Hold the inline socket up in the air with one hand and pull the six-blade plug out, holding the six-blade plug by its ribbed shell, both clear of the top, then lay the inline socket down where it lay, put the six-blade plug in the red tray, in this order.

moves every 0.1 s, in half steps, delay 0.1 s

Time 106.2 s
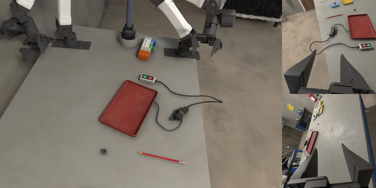C551 R407652415550544425420557480075 L582639424485561422414531541075

hold
R500498494499496504500 L498502496501506496500
R499494483496490510500 L497506489501514490500
R500490467490482518500 L493510481502524480500
R500488452485474526500 L491512471501536472500
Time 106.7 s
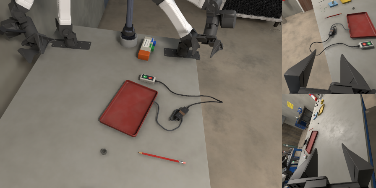C551 R407651413552544427419554475075 L582640422483562423418534546075

R505488440482470532500 L491514465502544464500
R512488433479468532500 L489516464502546464500
R517488430479468530500 L488516465501546466500
R523488426479470530500 L488514465500546467500
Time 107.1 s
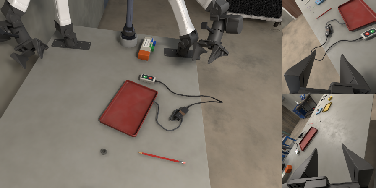C551 R409649400558546433419530450075 L579643415476568431448551569075

R531488423476470530500 L487514464500548467500
R540488423475470528500 L487514464500550467500
R545488422475468526500 L488512462497550468500
R549486421475468526500 L491512462495550469500
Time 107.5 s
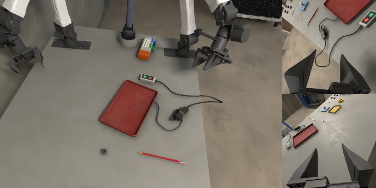C551 R416647387562546437426507433075 L577646408470573439479557579075

R555486423473470524500 L491512465495550469500
R564486426472470523500 L489514464495550469500
R572488425470470522500 L489512464494552471500
R575490428469470520500 L488514465496552472500
